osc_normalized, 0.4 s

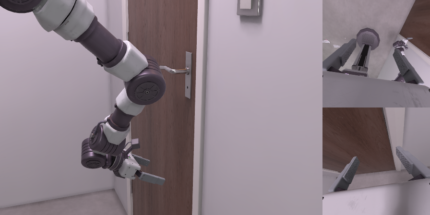R 343 -565 700, 17 -86 -48, -98 -10 -15, 103. L 438 -87 1271, 0 0 -100, 0 -100 0, 104. Camera -675 -211 1223, 90 -34 -27, -35 -94 0

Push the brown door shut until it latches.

done
